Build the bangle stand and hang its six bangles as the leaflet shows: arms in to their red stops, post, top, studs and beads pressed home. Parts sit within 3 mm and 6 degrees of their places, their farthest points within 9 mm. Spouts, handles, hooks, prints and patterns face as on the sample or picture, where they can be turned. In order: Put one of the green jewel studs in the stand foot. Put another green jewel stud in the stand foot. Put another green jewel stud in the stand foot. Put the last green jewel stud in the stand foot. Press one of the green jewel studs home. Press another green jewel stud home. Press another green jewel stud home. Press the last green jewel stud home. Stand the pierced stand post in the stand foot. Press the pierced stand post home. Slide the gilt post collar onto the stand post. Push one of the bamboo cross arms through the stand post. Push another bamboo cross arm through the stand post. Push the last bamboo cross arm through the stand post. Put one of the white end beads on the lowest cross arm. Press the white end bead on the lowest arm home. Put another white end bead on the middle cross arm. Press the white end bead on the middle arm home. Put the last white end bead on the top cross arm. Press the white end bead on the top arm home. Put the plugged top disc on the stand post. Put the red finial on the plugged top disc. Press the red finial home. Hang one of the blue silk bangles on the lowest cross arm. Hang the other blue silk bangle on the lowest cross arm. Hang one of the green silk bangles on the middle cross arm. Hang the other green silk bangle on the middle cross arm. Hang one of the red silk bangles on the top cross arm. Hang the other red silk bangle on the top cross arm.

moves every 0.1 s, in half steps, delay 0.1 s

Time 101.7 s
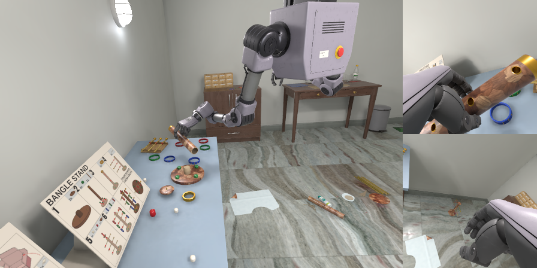C521 R625573648500600500430500572023t515528624i522565626m505566625r489540566l473537560e679568574 L458619555463593496577533554034t514478624i523430625m505429625r488457556l472460551e542581503

L509426553530520500500
L508432544530520500500
L507434538532520499500
L510440528532520499500
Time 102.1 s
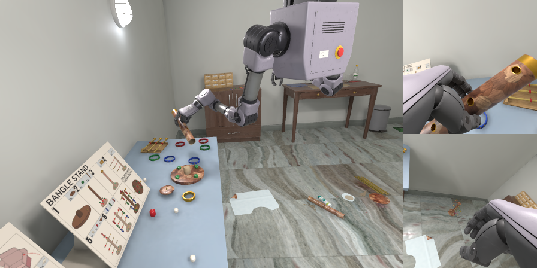C521 R625573648500600500430500572023t515528624i522565626m505566625r489540566l473537560e679568574 L460603567465591522585521548034t514478624i523430625m505429625r488457556l472460551e546582503

L510448518532520499500
L507456506532520499500
L506460498532520499500
L506466489532520499500
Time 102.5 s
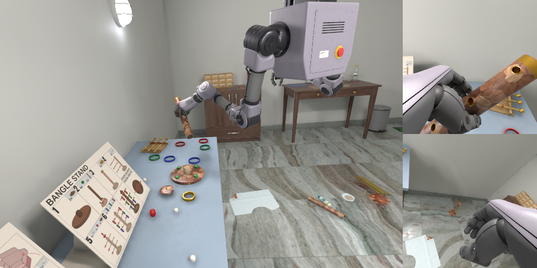C521 R625573648500600500430500572023t515528624i522565626m505566625r489540566l473537560e679568574 L462592571471583548592510539034t514478624i523430625m505429625r488457556l472460551e547584496

L506472478532520498500
L506480467532518498500
L504484459532518499500
L505492450532520499500
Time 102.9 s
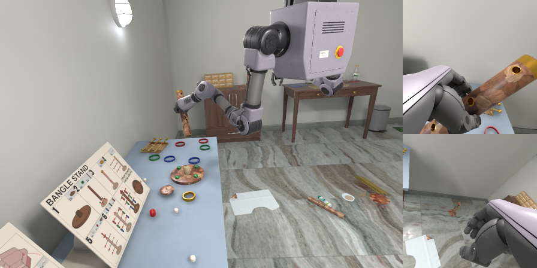C521 R625573648500600500430500572023t515528624i522565626m505566625r489540566l473537560e679568574 L464586567480569570596501527034t514478624i523430625m505429625r488457556l472460551e545587479

L503498440532520499500
L503504429532520499500
L503508420532520499500
L503510425528518499500
